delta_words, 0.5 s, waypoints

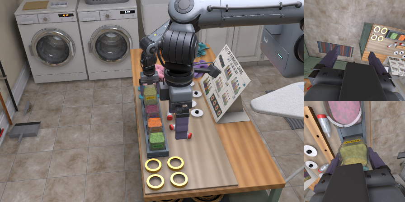R -39 991 1432, 0 100 1, -99 0 -10, 80. L 51 515 612, 0 100 0, -10 0 100, 94. Base. Camera 1121, -2 59 81, 100 3 0

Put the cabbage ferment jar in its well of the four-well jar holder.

R down 9 tipaway 0 close 10 L right 0 B500500500
